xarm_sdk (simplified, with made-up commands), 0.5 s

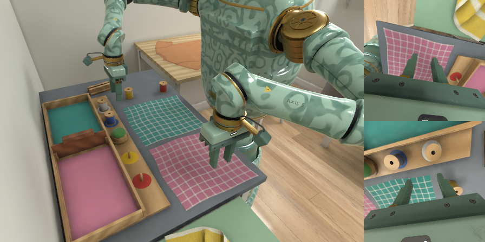R 488 -170 88, 7 0 -100, 3 -100 0, 57. L 354 312 123, -2 0 -100, 100 1 -2, 33. Base. Camera 639 601 545, -40 -68 -61, -88 48 4
right.set_servo_cartesian([488.1, -169.6, 88.1, -180.0, -3.8, 2.0])
right.set_gripper_position(443)
left.set_servo_cartesian([353.6, 311.6, 122.6, -179.0, 0.2, 90.4])
left.set_gripper_position(255)
base.move(0.0, 0.0, 0.0)

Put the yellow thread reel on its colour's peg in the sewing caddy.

right.set_servo_cartesian([428.2, -249.3, 77.1, -180.4, -3.3, 2.0])
right.set_gripper_position(466)
left.set_servo_cartesian([353.6, 311.9, 122.5, -179.0, 0.2, 90.5])
